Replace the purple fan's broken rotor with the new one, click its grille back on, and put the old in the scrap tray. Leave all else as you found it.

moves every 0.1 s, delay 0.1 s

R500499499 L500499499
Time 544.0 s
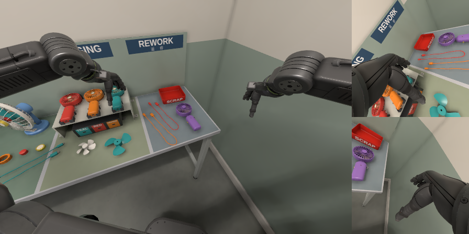C546 R569577339500600500519500598080t513490603i518589604m503590605r489590602l476588586e616530259 L444571348500600500481500402081t513510603i518411604m503410605r489410602l476412586e382537277

B504500503
B513500509
B525500518
B537501526
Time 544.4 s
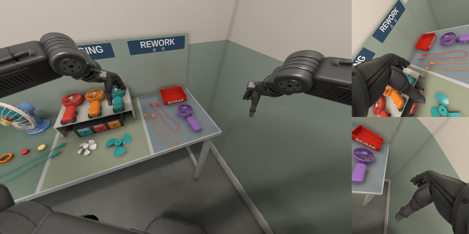C545 R569577340500600500519500598080t513490603i518589604m503590605r489590602l476588586e616531262 L444571349500600500481500402081t513510603i518411604m503410605r489410602l476412586e382537279

B546501532
B551502535
B551502535
B547502533
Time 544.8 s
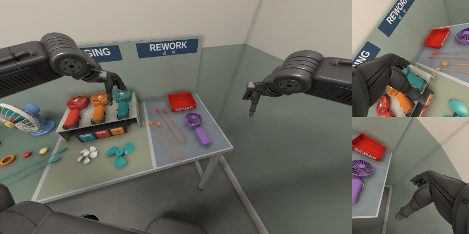C546 R569578339500600499519501598080t513490603i518589604m503590605r489590602l476588586e615530259 L444572348500600500481499402081t513510603i518411604m503410605r489410602l476412586e381537277

R499498496 B540501528
B530500521
B518500513
L501498496
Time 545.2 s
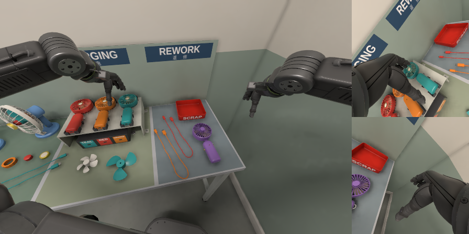C546 R568577338500600499519501598080t513490603i518589604m503590605r489590602l476588586e616530258 L444571348500600500481500402081t513510603i518411604m503410605r489410602l476412586e381538275

hold
hold
hold
hold
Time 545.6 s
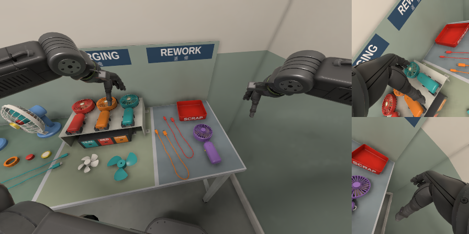C545 R569577339500600500519500598080t513490603i518589604m503590605r489590602l476588586e616530260 L444571348500600500481500402081t513510603i518411604m503410605r489410602l476412586e382538278

hold
hold
hold
hold
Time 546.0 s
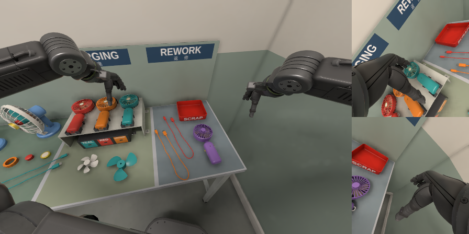C546 R569577339500600500519500598080t513490603i518589604m503590605r489590602l476588586e616530259 L444571348500600500481500402081t513510603i518411604m503410605r489410602l476412586e382537277

hold
hold
Rt502501500i500501500
Rt523515502i501505498m500505499r500502500
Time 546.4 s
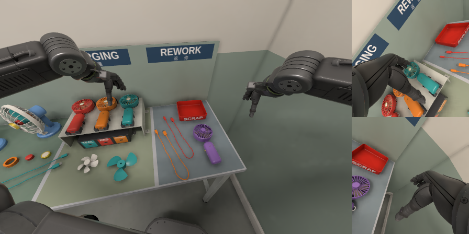C546 R569577339500600500519500598080t513490603i518589604m503590605r489590602l476588586e616530259 L444571348500600500481500402081t513510603i518411604m503410605r489410602l476412586e382537277

Rt545540494i502519490m500516497r499509496l498503498
Rt548564477i504527482m500526491r498520490l496506496
Rt522576462i504523482m500531483r497523487l492512490
Rt493563464i503513488m500523484r497522484l492512489
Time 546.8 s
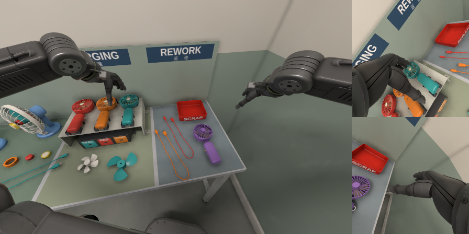C546 R569577339500600500519500598062t563536593i520610592m503610600r488604596l474591584e616530260 L444571348500600500481500402081t513510603i518411604m503410605r489410602l476412586e382537277

Rt482538477m500512490
Rt489514491i499500500r499505494
Rt496499502i495485513m500489509r499498502
Rt495486509i492459523m500449518r501468517l501488508
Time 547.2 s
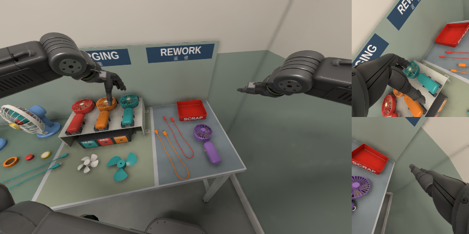C546 R569577339500600500519500598024t551585563i522617585m503627587r486620584l467600575e616530260 L444571348500600500481500402081t513510603i518411604m503410605r489410602l476412586e382537277

Rt487474511i493436520m501418496r504429507l507455511
Rt477465505i497437508m502425468r506422477l513435490
Rt474466496i500460499m502459461r505447456l511447468
Rr503481467l510476465
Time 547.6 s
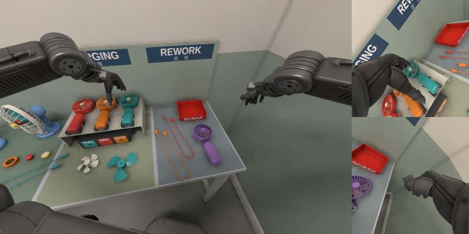C546 R569577339500600500519500598000t534557574i514551607m504541579r490542582l473543579e616530260 L444571348500600500481500402081t513510603i518411604m503410605r489410602l476412586e382537277

Ri500497499l505497480
Rt494495497i500497499m500499495r500499495l501500494
Rl500500498 Li500499500
Rt499499499 Lt500505498i500494497m500497498r500499500
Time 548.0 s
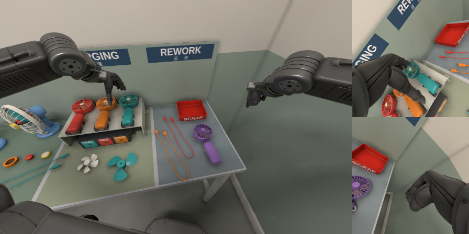C546 R569577339500600500519500598000t519538568i514541605m505536563r492534557l481533551e616530260 L444571348500600500481500402081t513510603i518411604m503410605r489410602l476412586e382537277

Rt499499499l500500499 Lt500512494i500489494m500490495r500494497l500497498
Lt498516490i500484490m500484490r500488493l499492494
Lt500516488i500482487m500483489r500486491l498486488
Lm500489491r500486489l498485486
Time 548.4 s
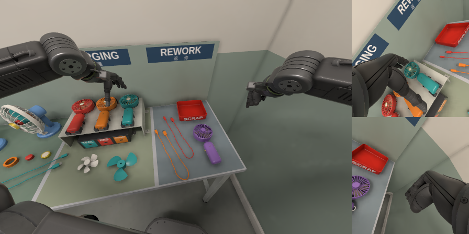C546 R569577339500600500519500598000t518537567i515539604m505536562r492533556l481533550e616530260 L444571348500600500481500402081t512526595i518397597m503396597r489399596l476406581e382537277

Lm500494494
Lt500502497m500497497r500494494
hold
R499501498501498500500 L504501498500501500500t500496504i500506505m500504504r500504504l501504505
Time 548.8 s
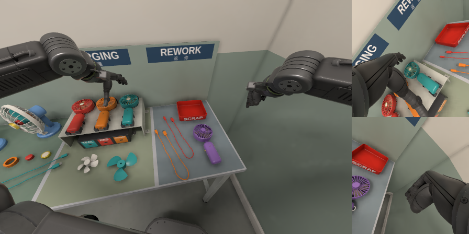C546 R569577339500600500519500598000t518537567i515539604m505536562r492533556l481533550e616530260 L444571348500600500481500402081t513531589i518390590m503389591r489390588l474395571e382537277

R495504496502495500500 L515504498500505500500i500506505r500504504
R489509494503490500500 L530509497500509500500i500506504m500505504r500504504
R484515491505484500500 L545513496500514500500t500497502i500503502m500504503r500504503
R480518490507480500500 L556517496500517500500
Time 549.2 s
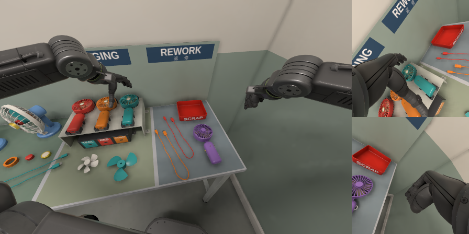C546 R566580338500600503509497600000t518537567i515539604m505536562r492533556l481533550e617532259 L452574348500600500473500404081t513527594i518397595m503395595r489394592l475400576e384535281

R478520488508478500500 L563519495500520500500t500498501e528481532
R477521488508477501500 L565521495500521499500t500500499i500502501e532482534
R477521488508477501500 L565521494501521499500t500494503i500505502m500503501e536484535
R478521488507477502500 L565521494500520499500t500499501i500499500m500501500
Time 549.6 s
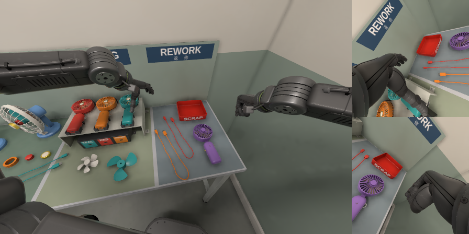C546 R559586335499599511487489599000t518537567i515539604m505536562r492533556l481533550e619536257 L470580347499600500454499411081t513525594i518398596m503396597r489397594l475400576e391530289

R477521488507477502500 L565521494500520499500t500496503i500503502m500502501
R477521488507477503500 L565521495500520499500t500489506i500507503m500504501
R477521488507477504500 L565521495501521499500t500503498i500499499m500499500e548500534
R477521488507477504500 L565521495501521499500t500504497e551502532
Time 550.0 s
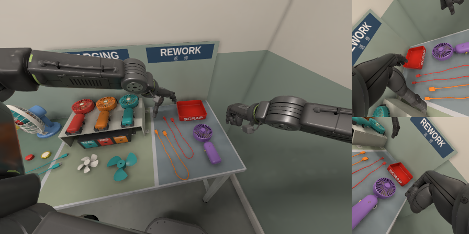C546 R550594331492598519459480589000t518537567i515539604m505536562r492533556l481533550e621543256 L494588345499600499432499426081t513517599i517404599m503400598r489397594l475400576e409527304

R478522488507477505500 L565520495501521499500t500507496e553505530
R479527489506477505500 L565521495500520499500e554511528
R480537490506479505500 L565522495500520499500e555515525
R482544491505482504500 L562526495500520499500e554520522
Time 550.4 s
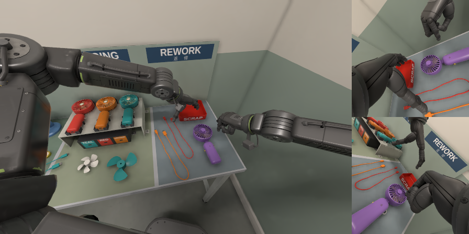C546 R542603328481596522438471573000t518537567i515539604m505536562r492533556l481533550e621548256 L516595343499600499417499444081t513524595i518398596m503397597r489397594l475400576e427530313

R488543494503488503500 L556533496501518499500e551526519
R493534496 L545538497501514499500e543529515
R497521498 L528538497501509499500e530526510
L514531498
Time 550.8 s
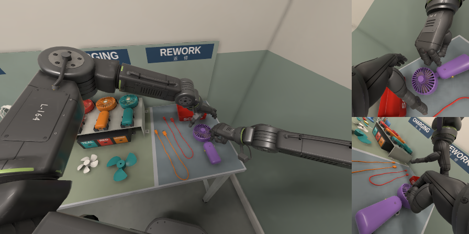C546 R539616327476595522432467565000t518537567i515539604m505536562r492533556l481533550e620555259 L532607342499600500408499460081t513524595i518398596m503397597r489397594l475400576e442538318

L504519499
hold
R499499499
hold
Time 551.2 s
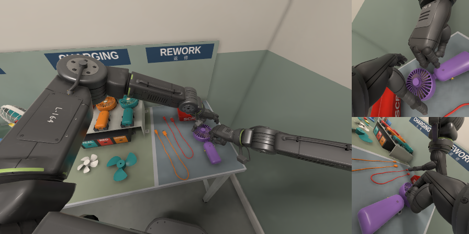C546 R539616327476595523432467565000t518537567i515539604m505536562r492533556l481533550e620556259 L534612342500600500408500461081t513524595i518398596m503397597r489397594l475400576e444540319

hold
hold
hold
R498499499 L498499498
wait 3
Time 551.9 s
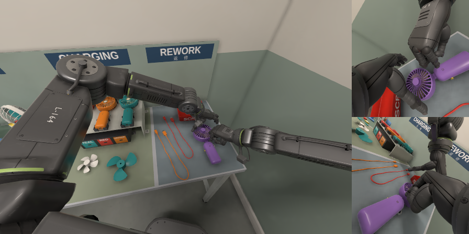C546 R539616327476595522432467566000t518537567i515539604m505536562r492533556l481533550e620556259 L534612342500600500408500461081t513524595i518398596m503397597r489397594l475400576e444540319

R499506501 L499509502
R499514503 L499519504
R499520503 L498529504
R498521502 L498533504
R499518501 L499530501
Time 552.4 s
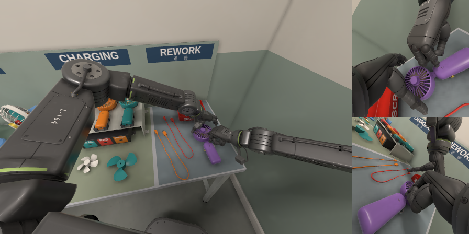C546 R539620328476595522432467566000t518537567i515539604m505536562r492533556l481533550e620558260 L533617343500600500408500461081t513524595i518398596m503397597r489397594l475400576e444544320

R499514500 L499522500e505512501
R499509499 L499512499
hold
Ri500502501
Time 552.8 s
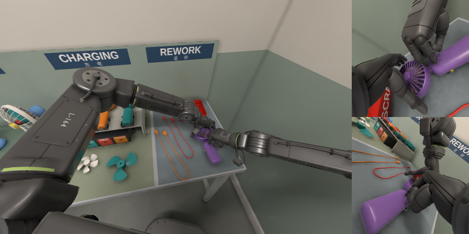C545 R539623328476594523432467565000t518537567i515539604m505536562r492533556l481533550e619562260 L533625344500600500408500461081t513524595i518398596m503397597r489397594l475400576e446548321

L499501500
hold
hold
L501501501
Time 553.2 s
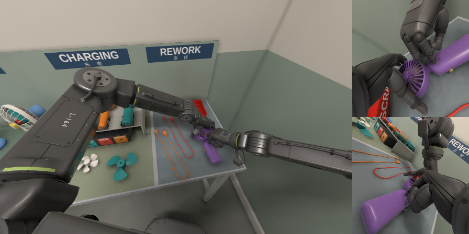C545 R539623328476594523432466565000t518537567i515540605m505536562r492533556l481533550e619562261 L533626344500600500408500461081t513524595i518398596m503397597r489397594l475400576e446548321

L501502502
L501502502
hold
hold
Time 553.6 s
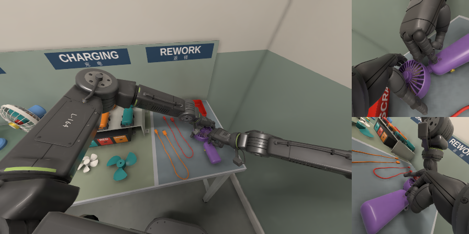C545 R539623328476594523432466565000t518537567i515540605m505536562r492533556l481533550e619562261 L534626345500600500408500461081t513524595i518398596m503397597r489397594l475400576e447549321

hold
Lt500496503i500504503m500505503r500505503l501505504
Ri499502500 Lt500495503
Li500505503m500505503r500505503l501504504
Ri499501500 Li500505503m500504503r500504503l500504504
Lt500499501i500505503m500504503r500504503l500505504
